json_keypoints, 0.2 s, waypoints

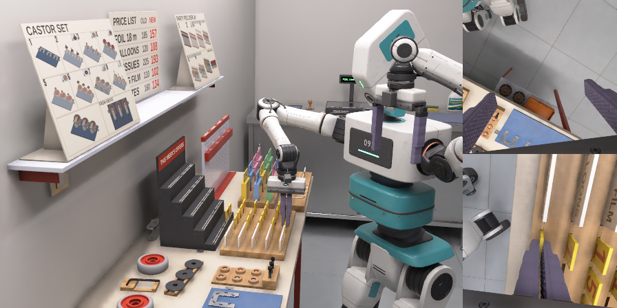R 331 -201 57, 0 0 -100, 77 -63 0, 4. L 330 300 444, 0 0 -100, 0 100 0, 128. Base. Camera 1277 1258 807, -43 -86 -27, -89 45 -1
{"right": {"points": [330.9, -201.1, 177.3, 321.3, -193.7, 57.3, 339.8, -208.8, 57.3]}, "left": {"points": [329.6, 300.2, 563.6, 329.6, 374.1, 443.5, 329.8, 226.1, 443.7]}, "base": [0.0, 0.0, 0.000]}

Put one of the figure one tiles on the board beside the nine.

{"right": {"points": [331.4, -201.7, 202.3, 323.5, -195.7, 82.3, 338.9, -208.3, 82.3]}, "base": [0.0, -0.1, 0.000]}
